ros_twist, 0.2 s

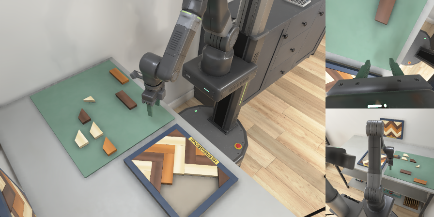R 472 38 75, 0 1 -100, -90 -44 0, 55. Base. Camera 889 605 855, -42 -52 -74, -78 63 0

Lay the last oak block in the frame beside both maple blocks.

twist: {linear: {x: -0.020, y: -0.278, z: 0.002}, angular: {x: 0.00, y: 0.05, z: -0.31}}
gripper: {position: 0.055}
cmd_vel: {linear: {x: 0.000, y: 0.000}, angular: {z: 0.00}}
